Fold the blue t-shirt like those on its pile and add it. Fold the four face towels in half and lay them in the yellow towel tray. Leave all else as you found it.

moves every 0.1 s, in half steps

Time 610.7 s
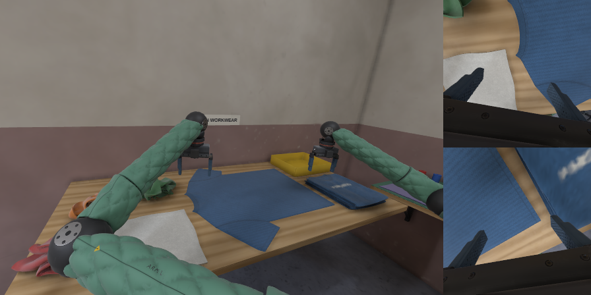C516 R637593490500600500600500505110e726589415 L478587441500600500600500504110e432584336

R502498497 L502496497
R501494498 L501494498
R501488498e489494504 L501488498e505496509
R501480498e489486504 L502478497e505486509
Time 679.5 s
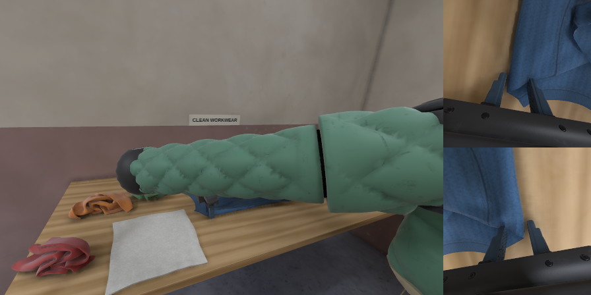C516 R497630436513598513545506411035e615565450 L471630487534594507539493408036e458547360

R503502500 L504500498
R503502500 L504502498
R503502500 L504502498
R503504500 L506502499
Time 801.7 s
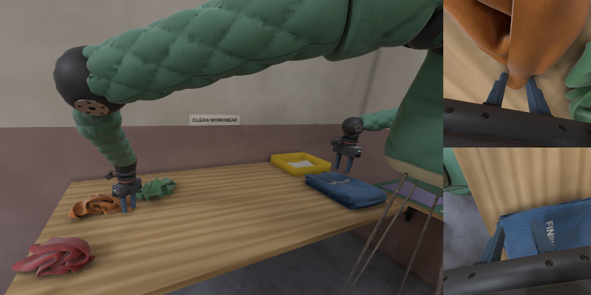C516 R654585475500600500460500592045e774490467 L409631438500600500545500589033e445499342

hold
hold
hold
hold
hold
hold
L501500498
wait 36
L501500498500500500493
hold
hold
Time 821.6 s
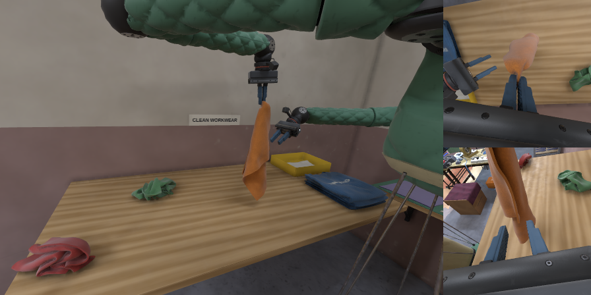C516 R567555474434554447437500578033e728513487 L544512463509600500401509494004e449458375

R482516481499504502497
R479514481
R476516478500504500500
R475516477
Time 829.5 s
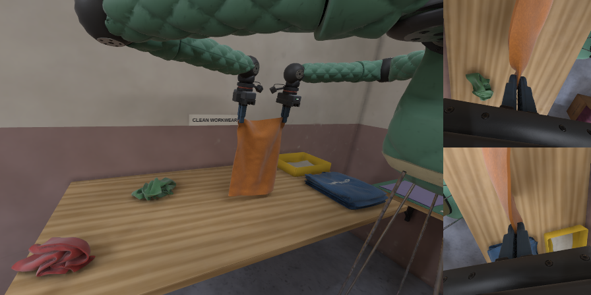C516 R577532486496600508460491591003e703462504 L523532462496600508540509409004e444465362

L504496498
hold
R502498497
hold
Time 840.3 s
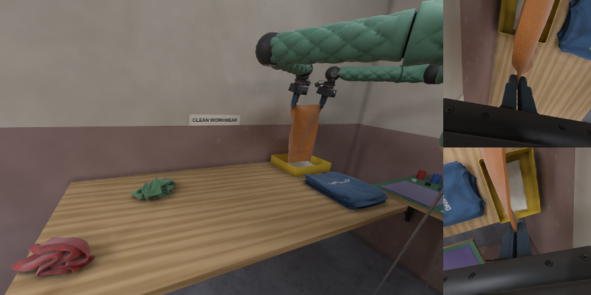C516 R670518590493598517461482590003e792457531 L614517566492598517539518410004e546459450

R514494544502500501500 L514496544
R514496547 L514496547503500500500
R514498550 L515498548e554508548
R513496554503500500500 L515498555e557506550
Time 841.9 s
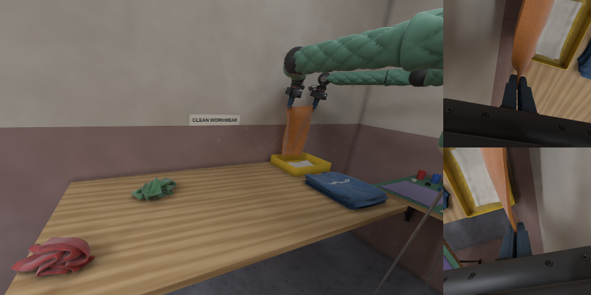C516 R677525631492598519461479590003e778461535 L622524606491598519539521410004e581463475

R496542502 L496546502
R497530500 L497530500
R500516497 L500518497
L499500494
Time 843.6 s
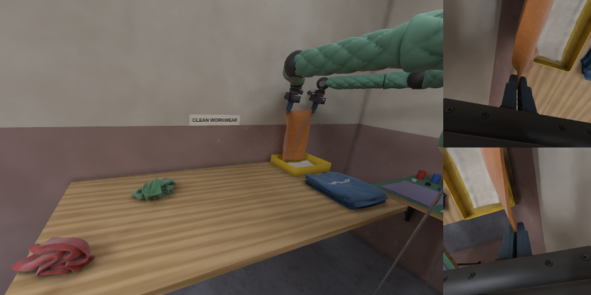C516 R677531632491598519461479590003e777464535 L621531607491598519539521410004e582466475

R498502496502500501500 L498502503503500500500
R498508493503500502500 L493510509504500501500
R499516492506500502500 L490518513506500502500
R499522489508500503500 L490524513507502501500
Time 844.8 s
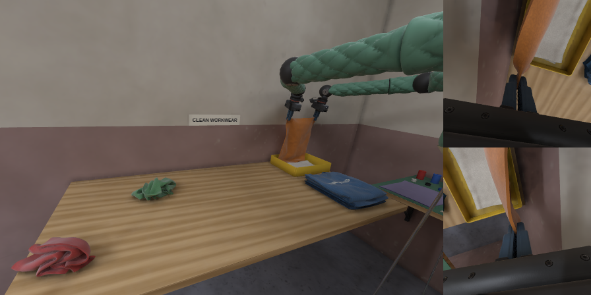C516 R680544623490597521461477589003e786470533 L623544601492597521539523411004e577474472

R510514472 L515514466
R510514472498500499500 L515514466498500499500
R511516470498502499500 L511518463497500498500
R509518469497500498500 L510518465497500498500
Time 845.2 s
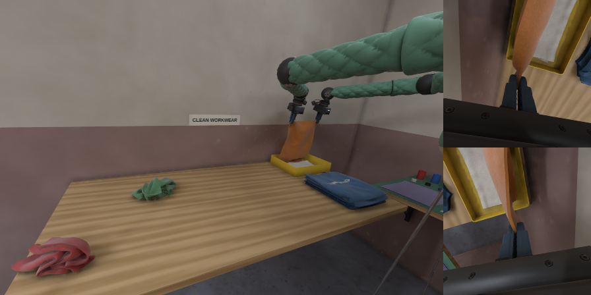C516 R682548617491598519461479590003e789471532 L627548594492598519539521410004e574475470

R510520472 L511518467
R508520473497500500500 L511520470498500499500
R510522472497500500500 L512522469496500499500
R511522473498500499500 L512522469
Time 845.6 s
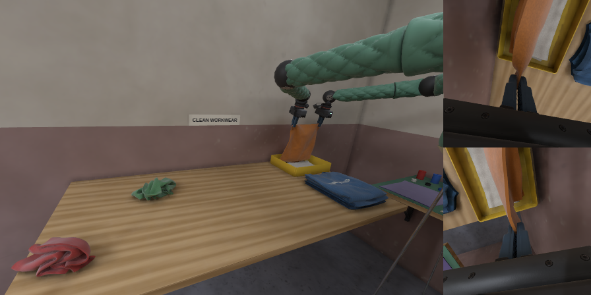C516 R685554612492598517461481590003e793474531 L629554588493598517539518410004e571478468

R511522473497500498500e489512501 L512522472497500498500
R510522472 L511524470
R508522471498500499500 L511524470498500499500
R508524471498500499500 L511524470497500500500e515518504
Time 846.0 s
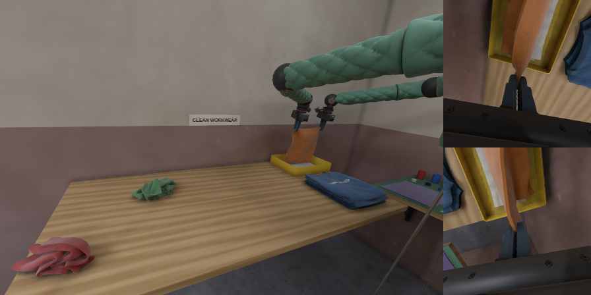C516 R687559606493599515460483590003e795475530 L632559582494599515539517409004e569482466

R511524473496502499500 L511524470496500499500
R511524473 L510524472
R510524472498500499500 L510526472497500498500
R510524472497500498500 L510524472
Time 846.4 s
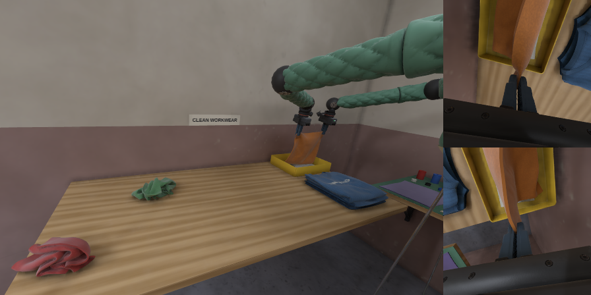C516 R689566601494599513461485591003e798477528 L634566577495599513539514409004e568484465

R510526472 L510524472497498498500
R508526473498500499500 L510526472
R510526475498500499500 L510528472496500499500
R510526475496500499500 L508526473
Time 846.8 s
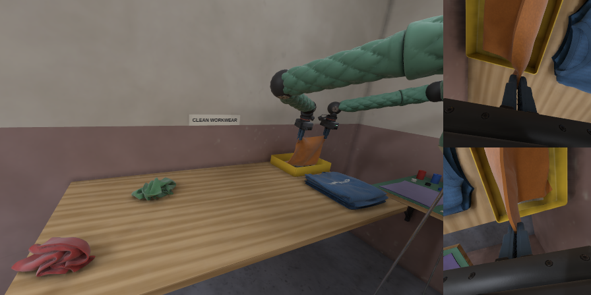C516 R692572595495599512461487591003e800480527 L637572571496599511540512409004e567489463

R510526475e486516502 L509526476498500499500e515522504
R510528472497500498500 L510528475497500498500e516520505
R508526473 L511528473
R508528473497500498500 L510528475
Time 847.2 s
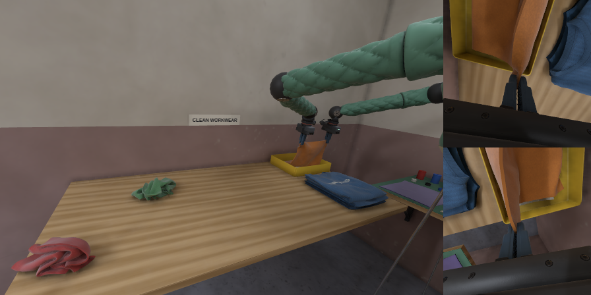C516 R694579590496599509460490591003e802482526 L639579566497600509540510409004e566491462

R507520478 L506522479498500499500
R505516484 L505516484
R503508490 L503508490498500499500
hold
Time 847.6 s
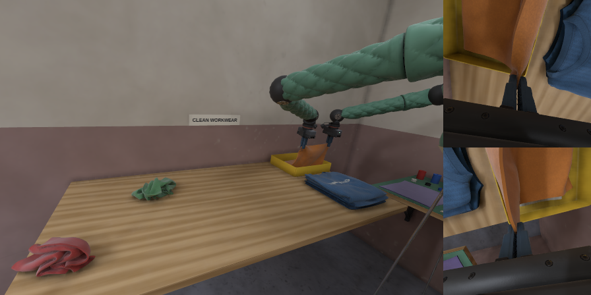C516 R695583587497600508460491591003e803484525 L640583563497600508540509409004e566494461

hold
hold
hold
hold
hold
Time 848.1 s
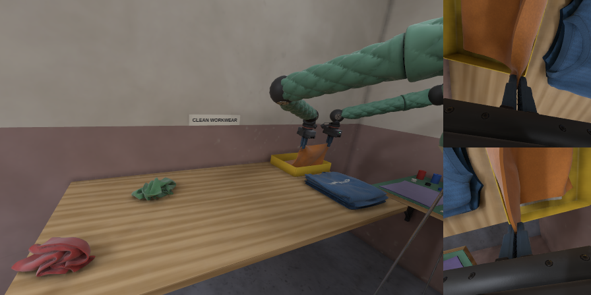C516 R695583587497600508460491591003e803484525 L640583563497600508540509409004e566494461

R502494491497500500500 L502494491497500500500
R505492484496500499500 L505492484496500499500
R509490476494500498500 L509490476494500498500
R511488473492500497500 L510490472494500498500
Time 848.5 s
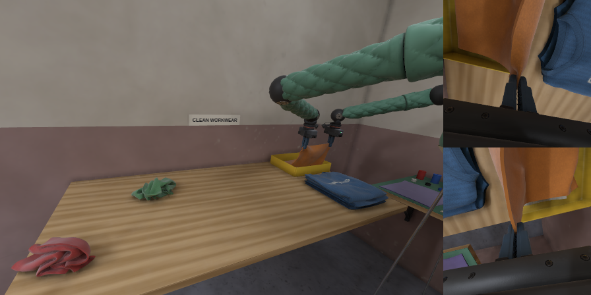C516 R697582584497600505460495592003e804484525 L642582560498600505540505408004e566494461

R512488472492500497500 L509488469494500498500
R512488469492500497500 L509488469492500497500
R511488470492500497500e492498504 L511488470492500497500
R511488470492500497500 L509490469492500497500
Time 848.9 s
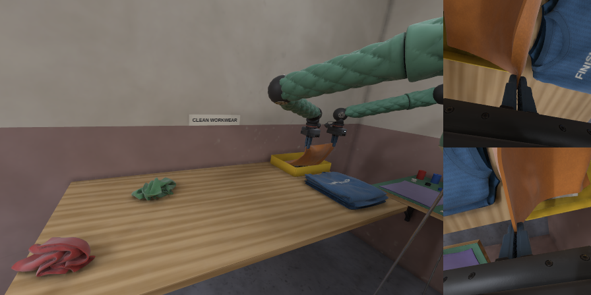C516 R699580578499600500460500592003e807482524 L644580554500600500540500408004e564494460

R511488470492500497500 L509490469492500497500e509500507
R511488470492500497500 L511488470492498497500e511500509
R509490476495500496500 L509488476494500498500e511508506
R507492482497500498500 L507492482496500499500
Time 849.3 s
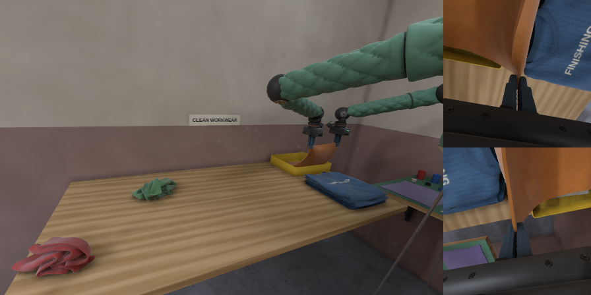C516 R702579573502600496460505591003e809481523 L646579549502600496540495408004e562493459

R503494490 L503494490
L499496494498500499500
hold
hold
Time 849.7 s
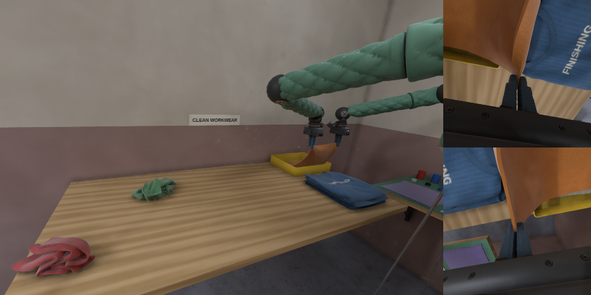C516 R702579572502600495460505591003e810481523 L647579548502600495540494409004e562493459

hold
hold
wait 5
R501494493 L502496491
R502494488 L506496487
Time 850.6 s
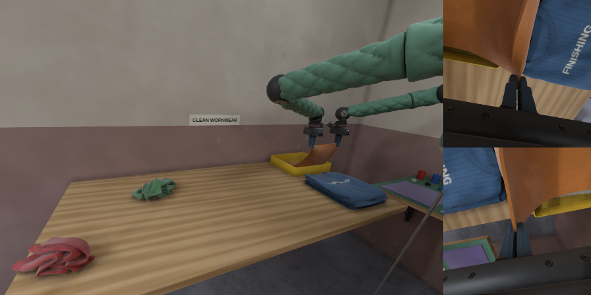C516 R702579572502600495460505591003e810481523 L647579548502600495540494409004e562493459

R503494487 L505496484
R504496488 L505496484
R504496488 L505496484
R502496488 L504496485
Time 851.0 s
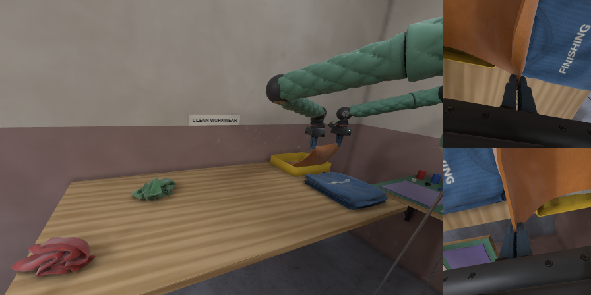C516 R703578570502600495460505591003e811481522 L648578545502600495540495409004e561494458

R501496493
R501496496
hold
hold
hold
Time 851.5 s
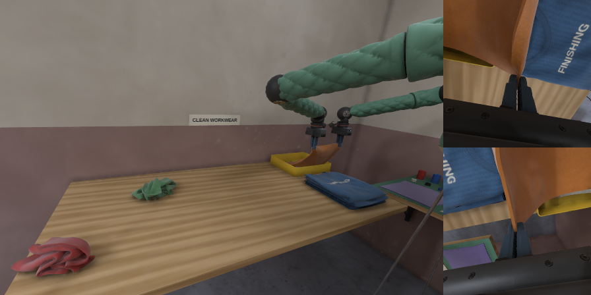C516 R703578569502600495460505591003e812481522 L648578544502600495540494409004e561494458

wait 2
R500494497 L498494496
Re483508509 Le509508507
hold
Re487520507 Le509518507
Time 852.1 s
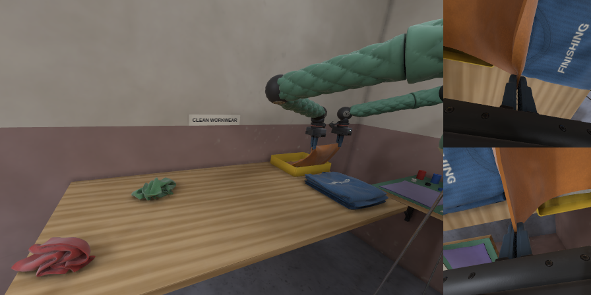C516 R703578569502600495460505591003e812481522 L648578544502600495540494409004e561494458

Re488528506 Le507522508
R498496496498500499500e489532507 Le507526508
Re489528507 Le507524508
Re491530505 L500496497500500500500e507526508
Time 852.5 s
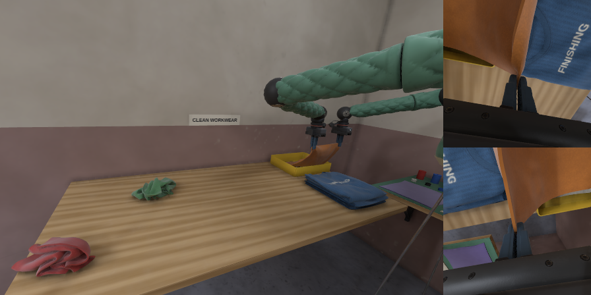C516 R703578570502600495460506591003e813485522 L648578544502600495540495409004e559497458

Re491532505 L501496496e507528508
Re491530505 Le507526508
Re491530505 Le507526508
R500498497e491530505 Le507526508
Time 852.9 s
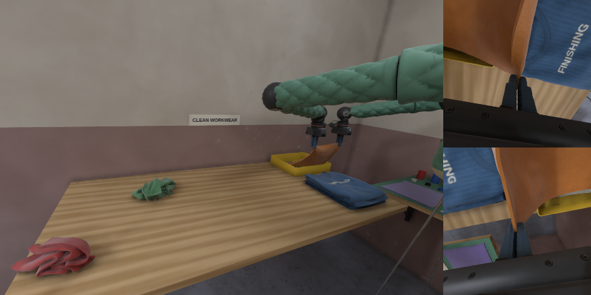C516 R703578569502600495460506591003e815491522 L649578544502600495540495408004e558502458

Re491528505 Le507526508
Re489524507 Le508522509
L500498497
Re487516507 Le511516506
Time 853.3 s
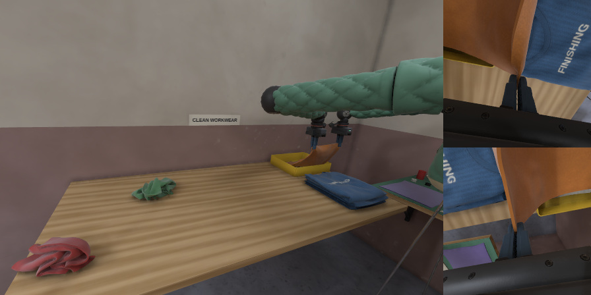C516 R703578570502600495460506591003e815494521 L649578544502600495540495409004e558505458

hold
R499500494
hold
hold
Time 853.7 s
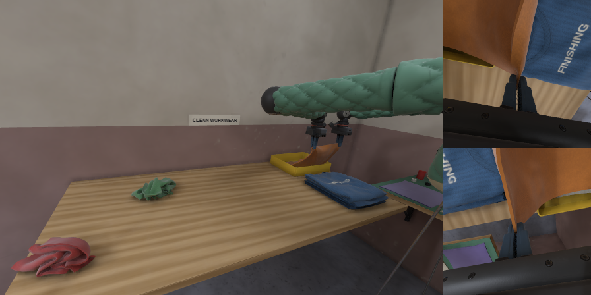C516 R703578569502600495460506591003e815495521 L649578544502600495540495408004e558505458

R500498497
hold
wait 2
R496496505 L495498503
R492498514503500500500 L490498513503500500500
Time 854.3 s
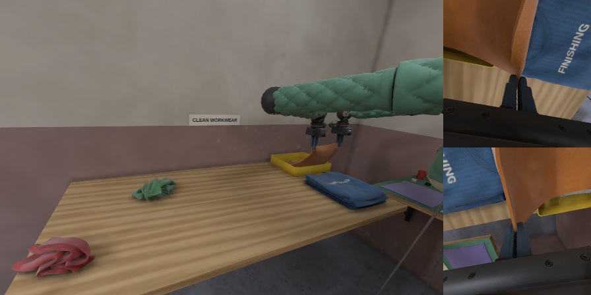C516 R703578570502600495460506591003e815495522 L648578545502600495540495408004e558505458

R486500524504500501500 L487500523
R484502530504500501500 L484502530504500501500
R481502533504500501500 L484502533
R481502533504500501500 L484502530503500502500
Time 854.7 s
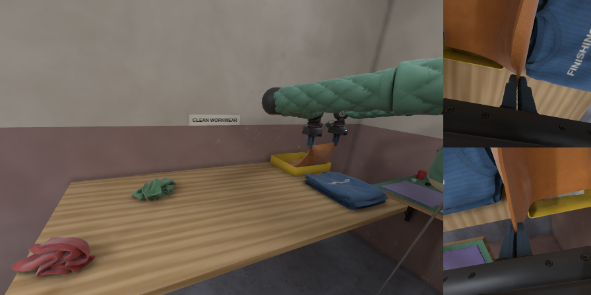C516 R700579577501600497460503592003e811496524 L645579551501600498540497408004e559506459

R484504533504500501500 L485504529503500502500
R484504530503500502500 L484504530504500501500
R482504529 L485504529
R484506530e455508518 L483506528e525506517
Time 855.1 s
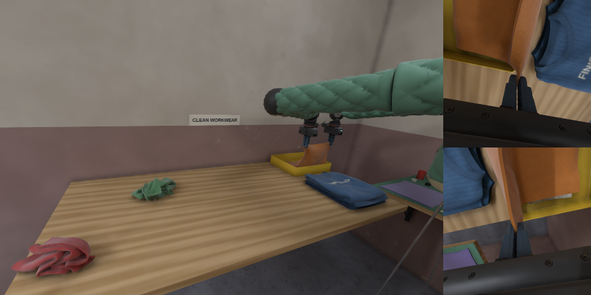C516 R696581585500600499460501592003e806498526 L642581559501600500540499408004e561507461

R482508532 L483508528
R484506530503500500500 L483506528
R484508530 L485508529
R482508529 L486510527
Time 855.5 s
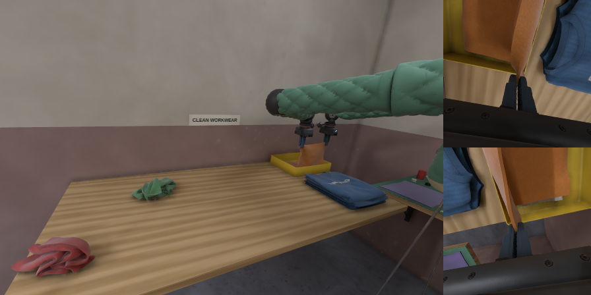C516 R693583592500600500460500592003e799499528 L638583566501600500540499408004e565507463

R483510528 L486512524
R482512529 L484512526
R483512528 L484512526
R485514529 L484514526
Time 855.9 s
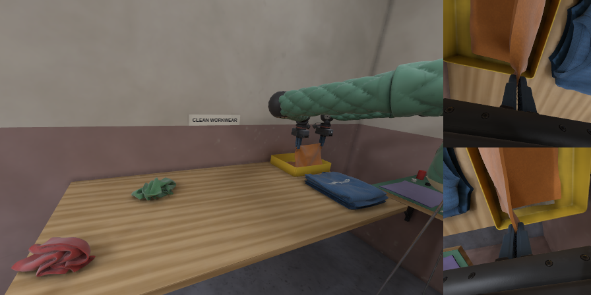C516 R689587599500600500460500592003e793501530 L635587572501600500540499408004e568509465

R484514526e446516513 L486516524
R486516524e447514512 L488516521
R484516526 L488518521502500501500
R487518526 L485520522e541514520
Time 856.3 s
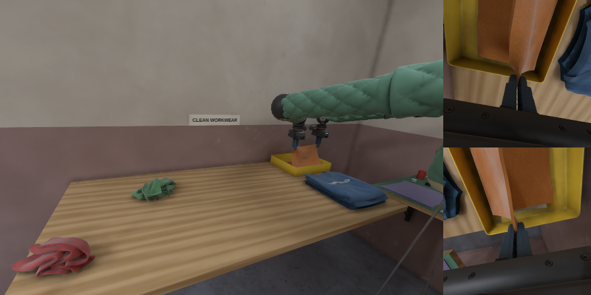C516 R686591606500600500460500592003e786503532 L632591578500600500540500408004e572512467

R487520526 L487522523
R487522523 L490520523
R487524523502500501500 L489522520503500500500
R487524523 L487522520
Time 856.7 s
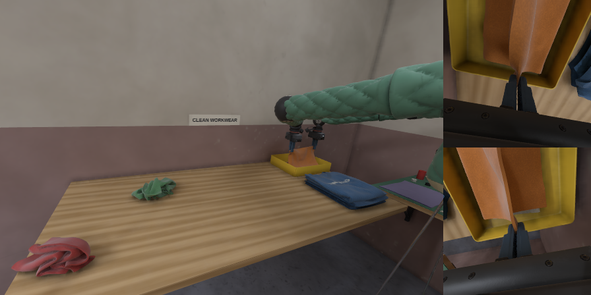C516 R683597612500600500460500592003e779507533 L630597584500600501540500408004e577514469

R488522521503500500500 L488524518
R488524518 L491526518502500501500
R489526520 L489526517
R489526520502500501500 L492526517502500501500
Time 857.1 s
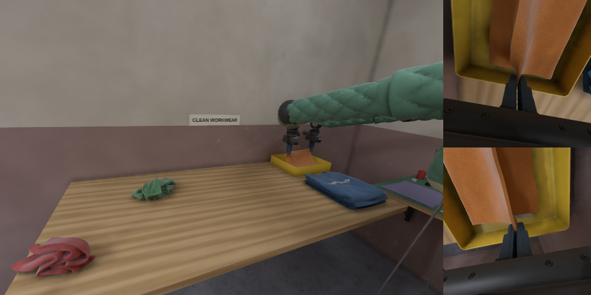C516 R681604618500600501460499592003e772511534 L627604588500600501540501408004e582518471

R491524518 L492526517
R492526517 L492526514
R489528514503500500500e430530501 L493528512
R492528514e432530499 L491528511503500500500
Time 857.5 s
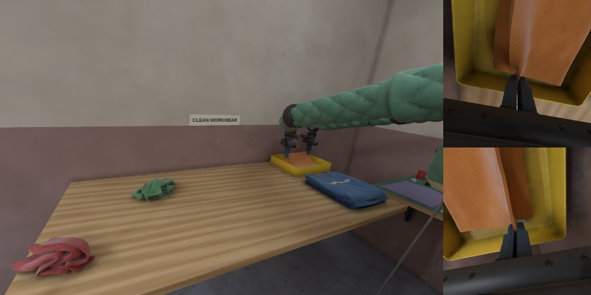C516 R679611622499600502460498592003e765515534 L626611593500600501540501408004e589521473

R492528514e428534497 L491530511
R492530514 L493530509502500501500
R491530511 L493530509
R494530511503500500500 L494530508502500501500
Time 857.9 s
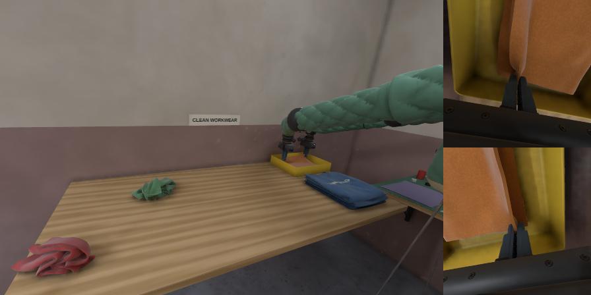C516 R677619626499600502460498592003e757519533 L624618596500600502540502408004e596526475

R495522506 L496522505
R496516502 L497514500
R498506499 L497504498502500501500
R500498497
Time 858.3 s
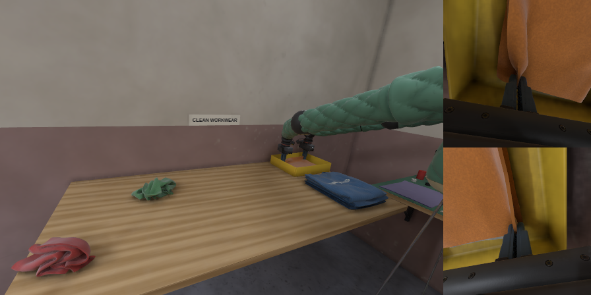C516 R676623627499600503460497592003e754522532 L624623597499600503540503408004e600528475

hold
L499496494
hold
R498496499502500501514 L498496496502500501515
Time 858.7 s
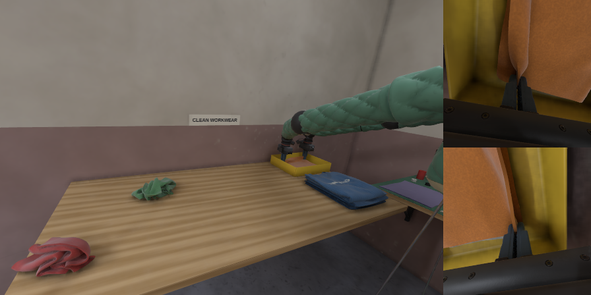C516 R676623628499600503460496591003e753522532 L624623597499600503540503408004e600528475

R497494500 L497494500
R498492503502500501529 L495492503503500500535
R495488506 L493490505504500501500
R495480506503502502507 L492482507503498502505
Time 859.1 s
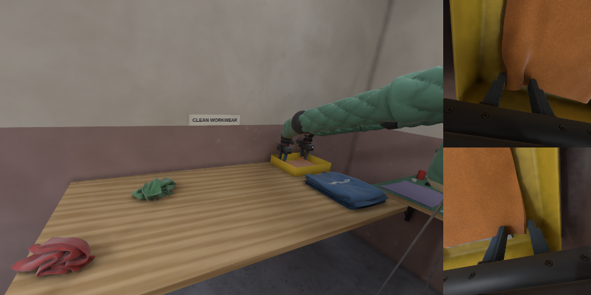C516 R675622629498600504460495591043e752522532 L622622599498600505540505408043e600528476

R495458503 L496460505504498501500e539486518
R499442502504500501500 L499444502504500501500
R498436496 L496436499
R502440494e482484503 L499442494
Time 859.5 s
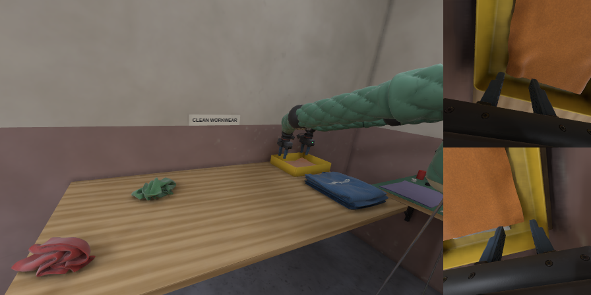C516 R675611630497600507460493592043e757517534 L622612600497600507540507409043e596522476

R503444492e485482503 L498444493
R506446489 L500446490
R508450483 L502450484
R510446477 L501446483
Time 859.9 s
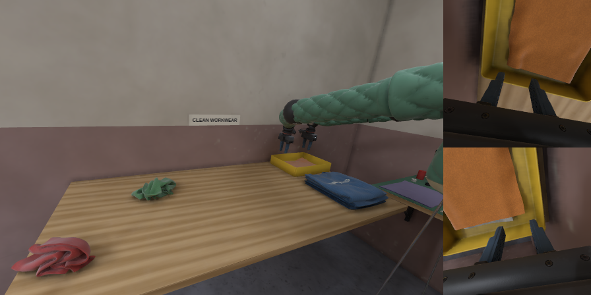C516 R677600627497600507460493591043e764510535 L622601598497600507540507409043e589516475

R513448474 L502448478e502482504
R515450468 L503450474
R517452465498500499500 L502450471
R519452464 L503454467
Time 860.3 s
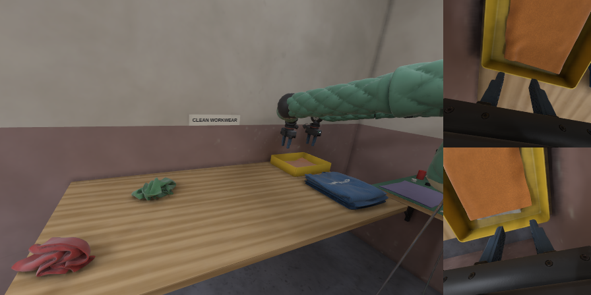C516 R680590621497600507460493591043e774505534 L623590593497600507540508409043e580510472

R518454458497500500500e518486499 L506454464498500499500
R521460458 L506458464
R517464465498500499500 L505466468498500499500
R510476475 L502478476
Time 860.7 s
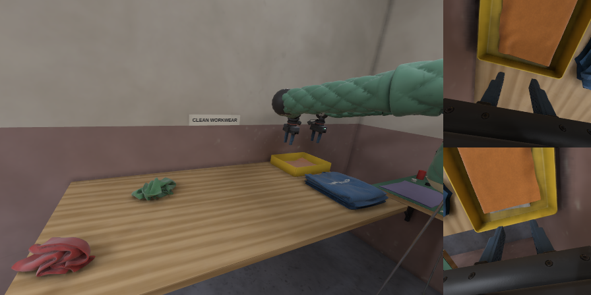C516 R684582613497600506460494592043e784500533 L624583586498600506540507409043e572506468

R506488487 L501488486
hold
hold
hold
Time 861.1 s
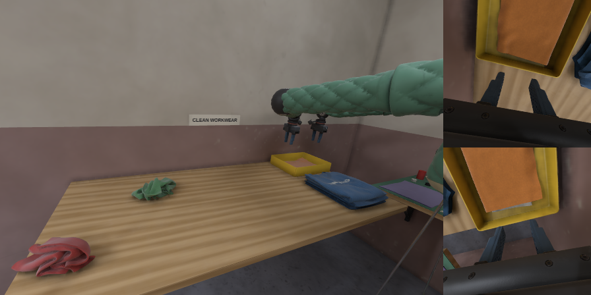C516 R685582613498600505460494592043e785499533 L624582586498600506540506409043e571506468

R499492489499500502500 L485492480e503500502
R500486484 L470486461499498502500
R497482478498500503500 L449480442499496504500
R497480472498500506503 L438478427501496506500
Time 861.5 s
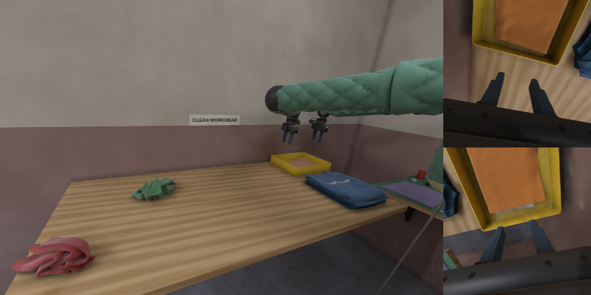C516 R685580609495600504460495592043e787499532 L616580577495600506542507409043e563503463

R500482472498500506500 L431480422501494506500e437492450
R497482472496500505500 L433484424501494506500e443492452
R497482472495498506500 L433486424501494506500e446492452
R498482470497498508500 L430488424501492508500
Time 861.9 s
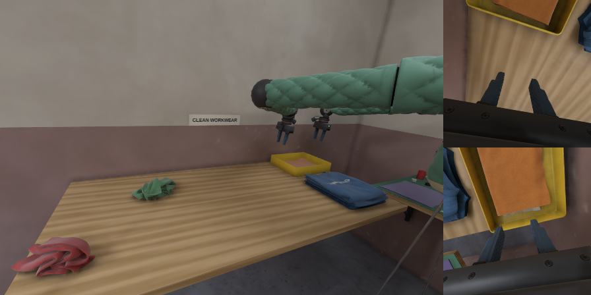C516 R684576604491600501460495592046e792498531 L601577560490599507546511412043e546499449

R498482470498500506500 L431486427501492508500
R496482469496500505500 L432488425501492508500
R496482469495500506500 L429492426504492508500e457494448
R494482469497500508500 L431494427504494508500e460490448
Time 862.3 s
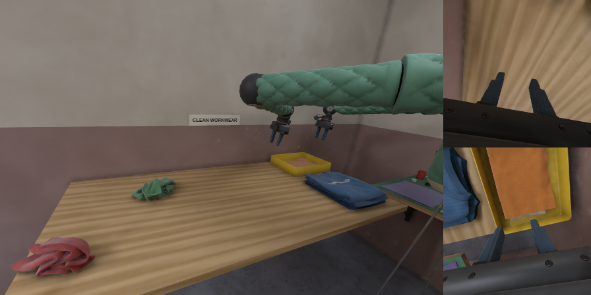C516 R684573597486599499460495592046e797498529 L586575544483598509550516415043e532496434

R495482468497500508500e496502502 L431492430503492510500
R495482468495500506500 L429492428503492510500
R495482468495500506500 L428496430503492510500
R493482467497500508500 L426498429504490511500
